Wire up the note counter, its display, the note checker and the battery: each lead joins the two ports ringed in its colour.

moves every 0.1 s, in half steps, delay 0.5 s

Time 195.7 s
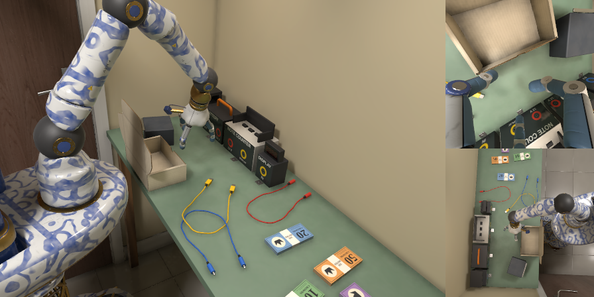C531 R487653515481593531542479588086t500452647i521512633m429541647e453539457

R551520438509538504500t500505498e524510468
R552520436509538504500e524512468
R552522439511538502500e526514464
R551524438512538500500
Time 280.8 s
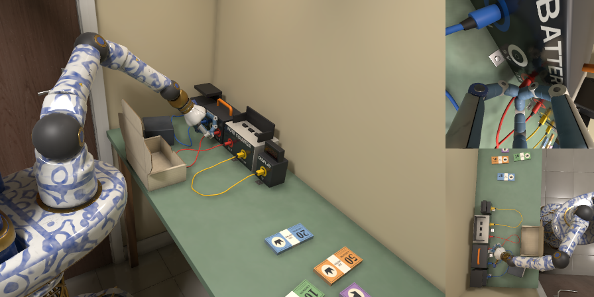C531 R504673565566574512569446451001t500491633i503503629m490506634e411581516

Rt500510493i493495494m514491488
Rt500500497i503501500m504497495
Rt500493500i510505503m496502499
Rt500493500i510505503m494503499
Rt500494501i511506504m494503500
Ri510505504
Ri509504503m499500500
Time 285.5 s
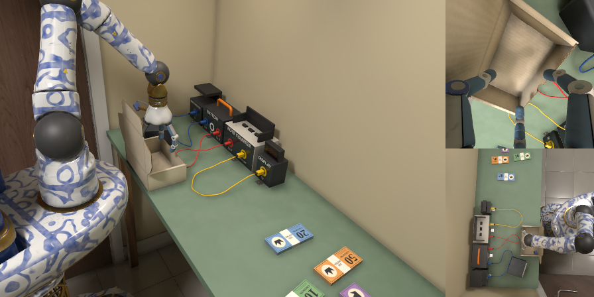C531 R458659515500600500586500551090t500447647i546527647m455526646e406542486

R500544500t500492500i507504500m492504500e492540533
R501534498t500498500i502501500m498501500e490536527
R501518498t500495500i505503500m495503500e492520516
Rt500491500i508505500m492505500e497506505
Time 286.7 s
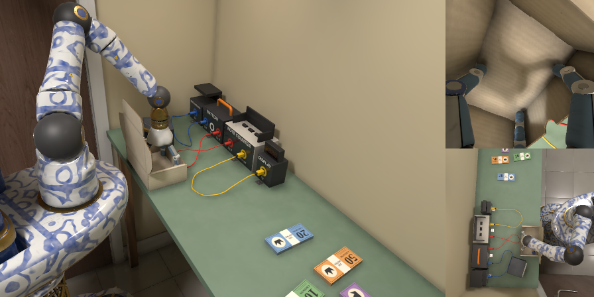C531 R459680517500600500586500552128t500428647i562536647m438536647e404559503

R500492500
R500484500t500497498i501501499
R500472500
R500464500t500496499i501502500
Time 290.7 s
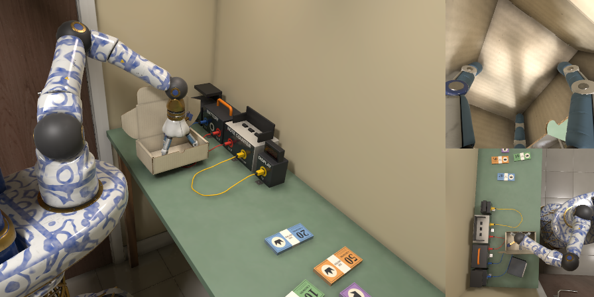C531 R472673521500600500554500416138t500423647i567539647m433539647e401573511

hold
Rt500498499i498501500m501501499
Rt500507500i493497500m506497500
Rt500511500i490494500m511494500
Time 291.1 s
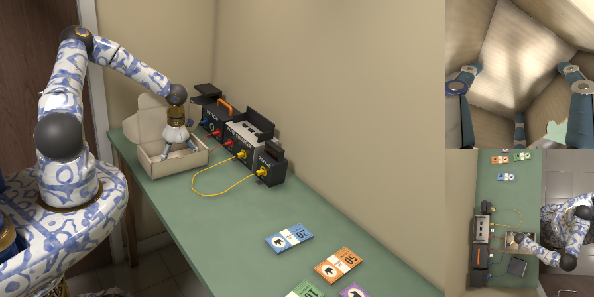C531 R472679521500600500551500414139t500423647i567539647m433539647e401576513

Rt500511500i490494500m511494500
Rt500507500i492495500m509494500
Rt500505500i496498500m505497500
Rt500504500i497498500
Rt500497500i495497500m506497500
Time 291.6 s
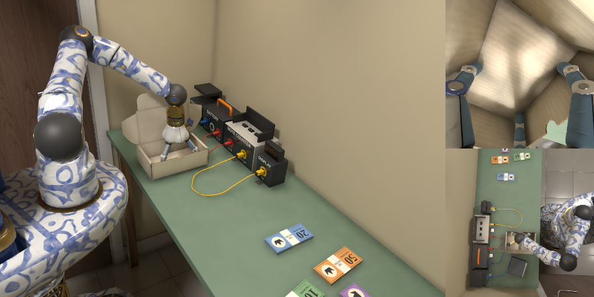C531 R472679521500600500551500414130t500427647i563537647m436537647e401576513

Rt500497500i499499500m501500500
Rt500502500
Rm498501500
hold
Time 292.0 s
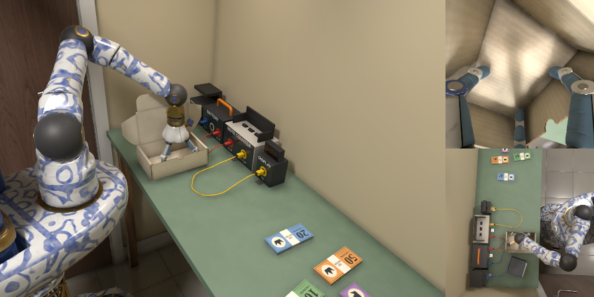C531 R472679521500600500551500414108t500437647i554531647m447531646e402576513

hold
R500476500
R500450500
R500424500
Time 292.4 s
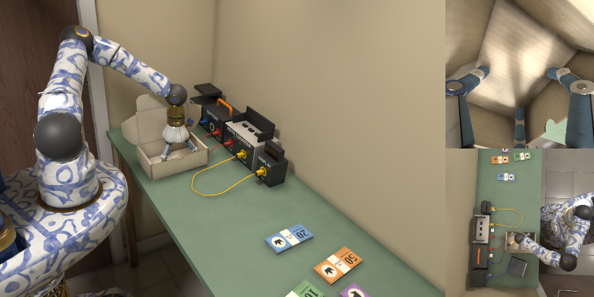C531 R472679521500600500551500414106t500436647i552530647m449530646e402576513

R501406498
R502394497
R507390490
R514390478
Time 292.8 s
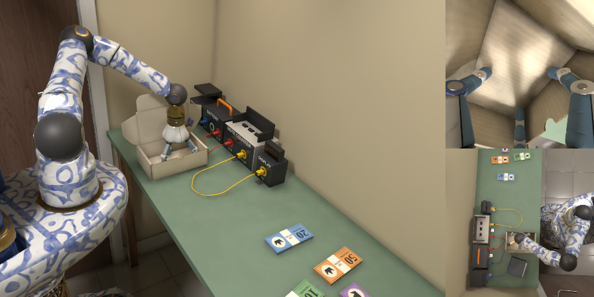C531 R472675521500600500551500414105t500440647i552530647m448530646e400574511

R525396466
R530408455
R533420450
R531434453
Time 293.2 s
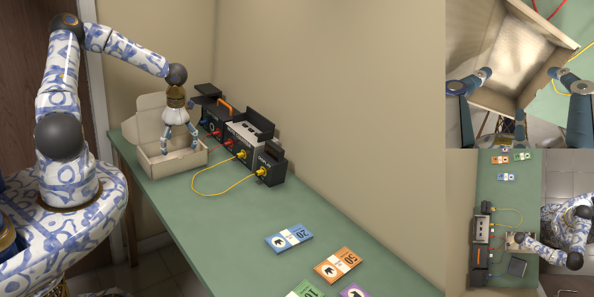C531 R472658520500600500551500414105t500440647i552530647m448530646e398566507

R525450462
R513472477
hold
R500498500
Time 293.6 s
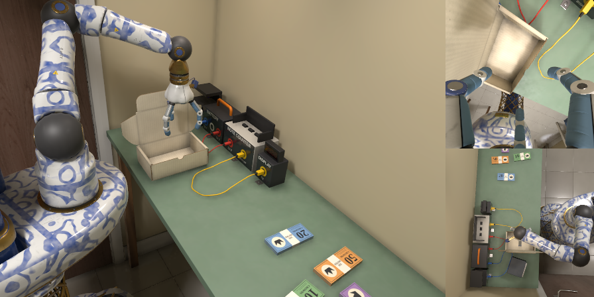C531 R476637514500600500551500414105t500440647i552530647m448530646e398556500

hold
hold
hold
hold
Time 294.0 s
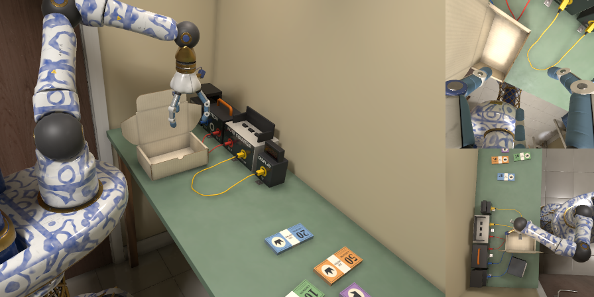C531 R481626506500600500551500414105t500440647i552530647m448530646e402551495

hold
hold
hold
hold
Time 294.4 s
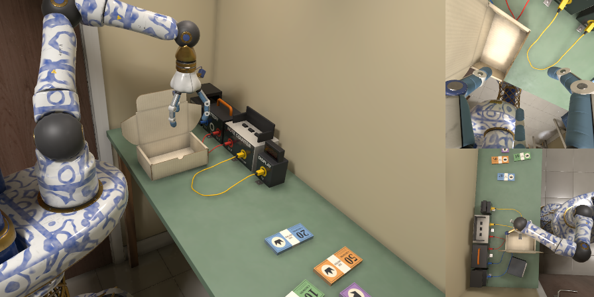C531 R481626506500600500551500414105t500440647i552530647m448530646e402551496

hold
hold
hold
hold
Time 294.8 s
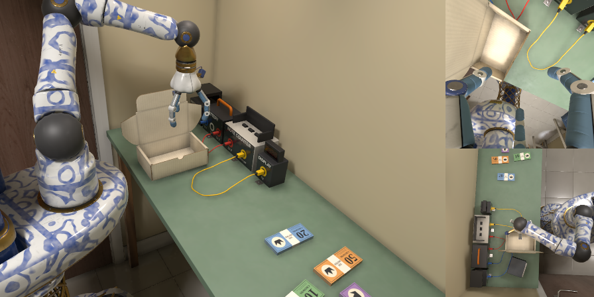C531 R481626506500600500551500414105t500440647i552530647m448530646e402551496

hold
hold
hold
hold
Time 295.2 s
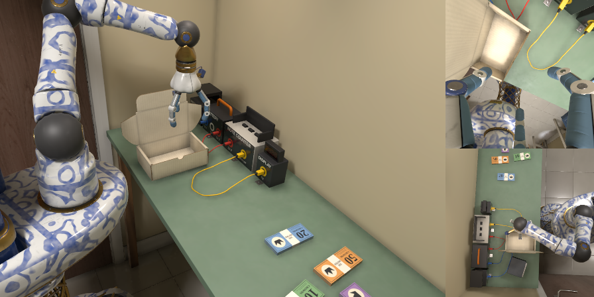C531 R481626506500600500551500414105t500440647i552530647m448530646e402551496

done
